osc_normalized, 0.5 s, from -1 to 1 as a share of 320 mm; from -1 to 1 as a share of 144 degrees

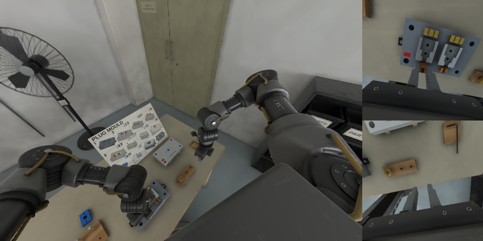R 380 -300 148, 0 0 -100, 42 -91 0, 25. L 293 52 79, 0 0 -100, 42 -91 0, 17. Base. Camera 124 -37 770, 65 -33 -69, -45 -89 0

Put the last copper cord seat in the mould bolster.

[0.000, 0.000, 0.000, 0.000, 0.000, 0.000, 0.55, 0.000, 0.002, -0.016, 0.000, 0.000, -0.007, 1.00, 0.000, 0.000, 0.000]
